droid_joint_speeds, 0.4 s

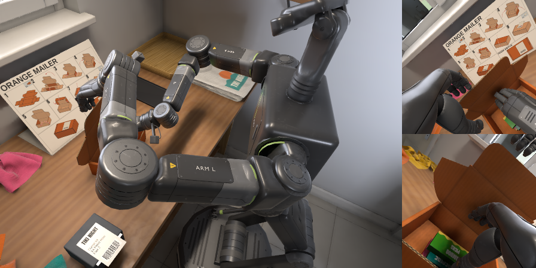R joints 82 24 -109 105 10 -65 99, 534 -6 98, 40 9 -91, 89 20 41, 93, tips 15 -7 125, 21 100 126, 5 104 125, -13 99 122, -28 97 106. L joints 107 25 -95 94 71 -71 63, 543 34 290, 3 -1 -100, -98 19 -3, 62, tips 15 -8 124, 21 -85 125, 4 -86 125, -12 -86 122, -26 -83 111. Torso joints 347. Base. Camera 166 574 856, 8 -68 -73, -97 -22 10

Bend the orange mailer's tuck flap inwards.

[-0.34, 0.06, -0.08, -0.06, -1.37, -0.15, 0.50, 0.04, 0.000, 0.000, 0.000, 0.000, 0.000, 0.000, -0.002, -0.011, 0.003, 0.000, 0.000, 0.000, 0.000, 0.000, 0.000, -0.11, -0.02, -0.05, -0.01, -0.12, 0.07, 0.05, 0.35, 0.000, 0.000, 0.000, 0.000, 0.000, 0.000, 0.000, 0.000, 0.000, 0.000, 0.000, 0.000, 0.000, -0.004, -0.001, -0.001, 0.000, 0.000, 0.000]
